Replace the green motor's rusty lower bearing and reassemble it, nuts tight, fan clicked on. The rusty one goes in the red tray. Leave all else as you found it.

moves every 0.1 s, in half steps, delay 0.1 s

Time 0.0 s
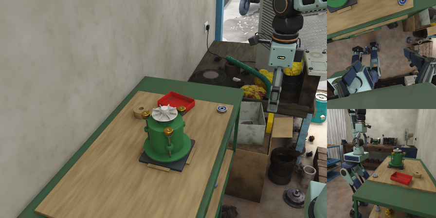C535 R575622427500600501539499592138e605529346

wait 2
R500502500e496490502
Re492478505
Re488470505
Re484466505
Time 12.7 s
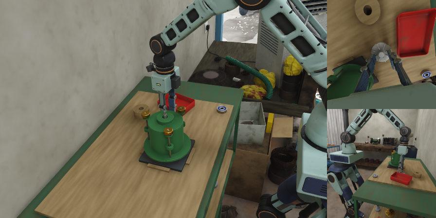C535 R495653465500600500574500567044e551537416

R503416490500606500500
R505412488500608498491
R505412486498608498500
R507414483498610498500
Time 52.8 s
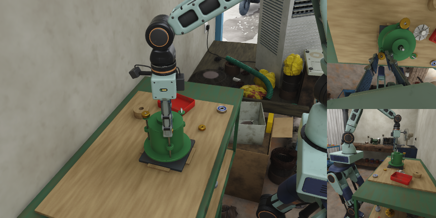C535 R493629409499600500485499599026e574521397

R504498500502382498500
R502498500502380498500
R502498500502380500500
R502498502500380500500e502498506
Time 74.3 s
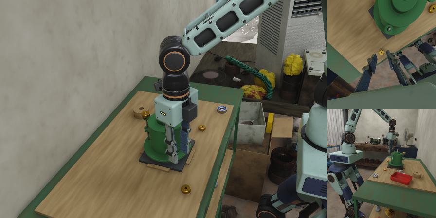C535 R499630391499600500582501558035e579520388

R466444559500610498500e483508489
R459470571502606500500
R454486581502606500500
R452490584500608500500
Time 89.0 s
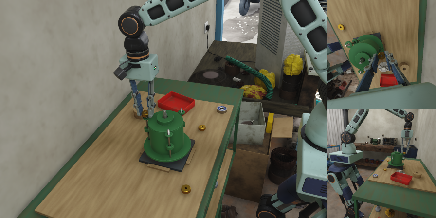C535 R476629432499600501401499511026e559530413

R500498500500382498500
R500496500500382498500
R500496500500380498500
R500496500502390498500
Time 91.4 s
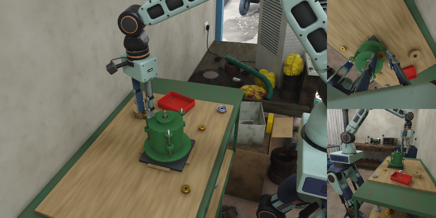C535 R476628432500600501463499593036e557530408

R500500500500620500500
R500500500500618500500e494504472
R500500500500618500500
R500500500500618500500
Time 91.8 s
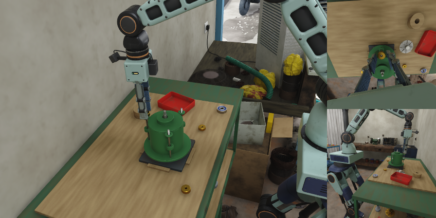C535 R476628432500600501538499592036e556531403

R500500502500620500500
R500500500500620500500
R500502500500620500500
R500502500500618500500e492508470
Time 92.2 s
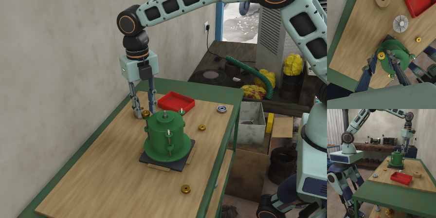C535 R476628432500600501596500527036e554532398

R500500500500618500500
R500500498500618500500
R500500500500620500500
R500500500500618500500
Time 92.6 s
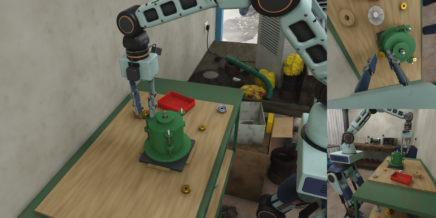C535 R476628432500600500581501441036e552534392

R500500500500602500477
R500500500500520500500
R500500500502430500500
R500500500500388500500e509490519
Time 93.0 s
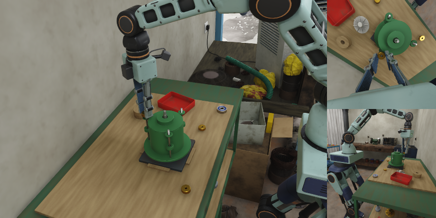C535 R476628432500600501570501429025e552535391

R500500500500380500500
R500498500500382500500
R500498500500380500500
R500498500500382500500
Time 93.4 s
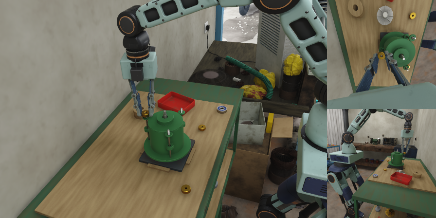C535 R476628432499600501598500521024e554533396

R500498500500380500500
R500498500500380500500
R500498500500380498500
R500498500500380498500
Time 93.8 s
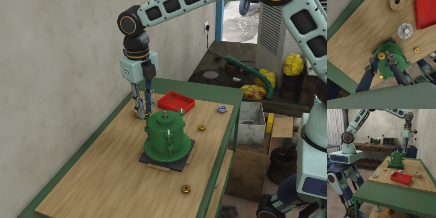C535 R476628432500600501554500584024e556531402

R502498500500380500500
R502498500500382500500
R502498500500380500500
R500498500500380500500e505498514
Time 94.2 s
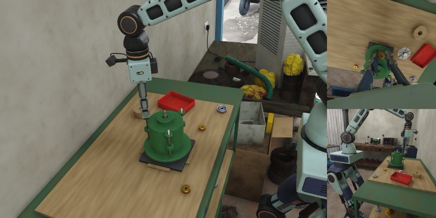C535 R476628432499600500467499594024e557530408

R500498500502382500500
R500498500502382500500
R500498500500380500500
R500498500500380500500
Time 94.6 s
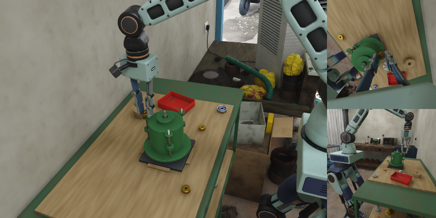C535 R476628432499600500406499533024e558530412

R500498500502382500500
R500498500500378500500
R500498500500382498500
R500498500502382498500
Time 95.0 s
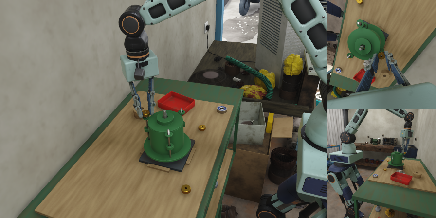C535 R476628432499600501415500447024e559530417

R500498500500390500500
R500498500500430500500
R500498500500476500500
hold
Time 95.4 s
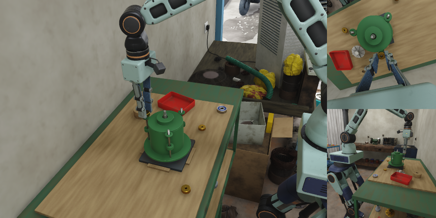C535 R476628432499600500454500411024e560531420

hold
R500498500500550500511
R500498500500600500500
R500498498500618500500
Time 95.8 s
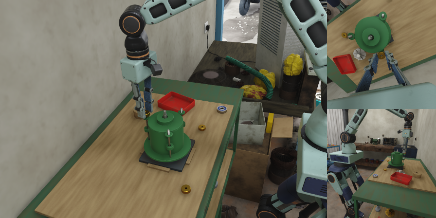C535 R476628432499600501419500442035e560530418

R500500500500618500500
R500502500500622500500e494500470
R500502500500620500500
R500500498500620500500
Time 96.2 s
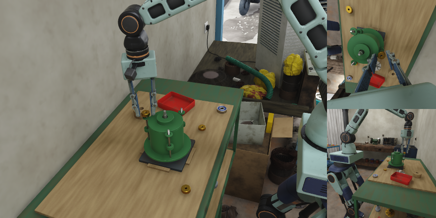C535 R476628432500600501401500517035e558530412

R502500500500620500500
R502500500500618502500
R500500500500618502500
R500500500500618500500
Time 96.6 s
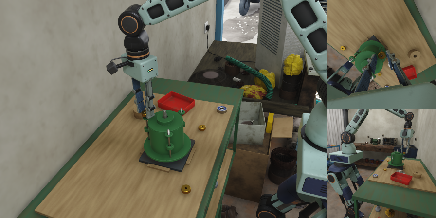C535 R476628432499600501462499593035e558530408

R500502500500620500500
R500500500500620500500
R500500500500618500500e490506473
R498500500498620500500
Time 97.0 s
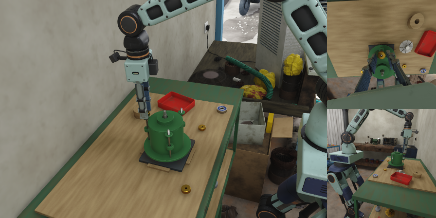C535 R476628432500600501539499592035e556531403

R498500500500620500500
R500500502500620500500
R502502500500618500500
R502502500500618500500
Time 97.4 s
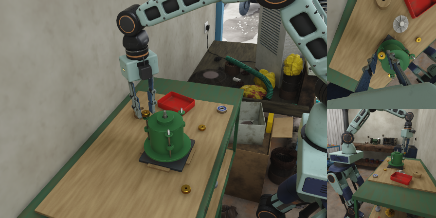C535 R476628432500600501596500527035e554532398

R500500500500620500500e490508469
R500500500500618500500
R500500500500620500500
R500500500500620500500
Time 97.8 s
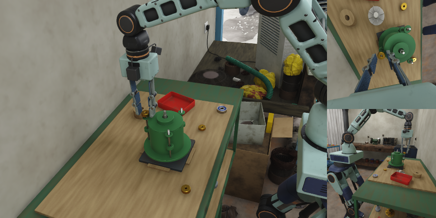C535 R476628432500600501581501441035e552534392

R500500500500602500478
R498500498500518500500
R500500500500430500500
R500500500500388500500
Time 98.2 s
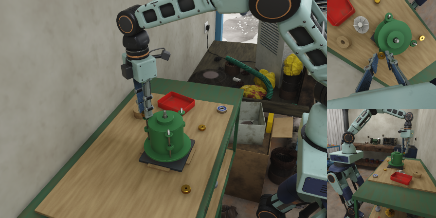C535 R476628432500600501569501428026e552535391

R500498500500378500500
R500498500500380500500
R500498500500382500500e510492521
R500498500500382500500
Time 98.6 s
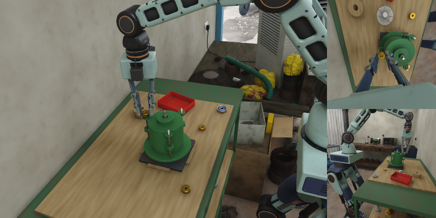C535 R476628432500600501600500510026e554533397

R500498500500380500500
R500496500500382500500
R500496500500380500500
R500496500500380500500
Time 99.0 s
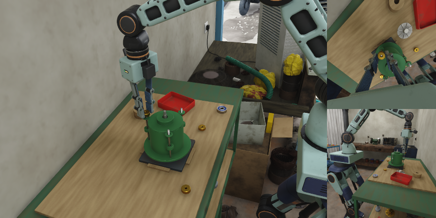C535 R476628432499600501554500584026e556531402

R500496500500380500500
R500496500500380500500
R500496500500380500500
R500494500500382500500e505500514
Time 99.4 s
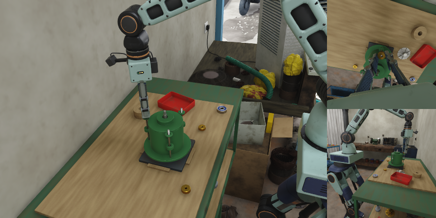C535 R476628432499600500467499594026e557530408

R500494500502382500500
R500494500502382500500
R500494500500380500500
R500494500500382500500
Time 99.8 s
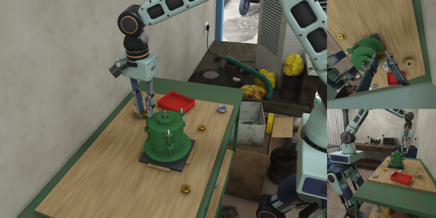C535 R476628432499600501406499533026e558530411

R500494500500382500500
R500492500500380500500
R500492500500380498500
R500492500500382498500
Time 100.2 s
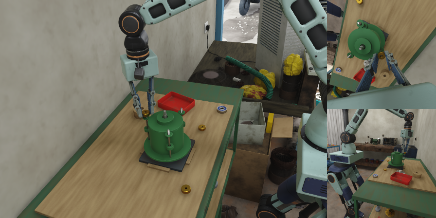C535 R476627432499600501415500447026e559531417

R502502498500390500500
R502504498500430500500
R502502500500476500500
hold
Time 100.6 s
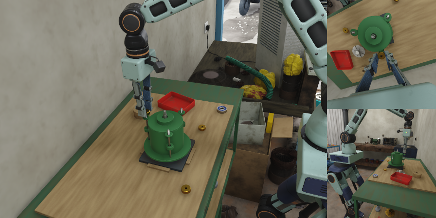C535 R476627432499600501454500411026e560531420

R500500500
R500498498500504500500
R500490498500520500500
R498478498500540500500
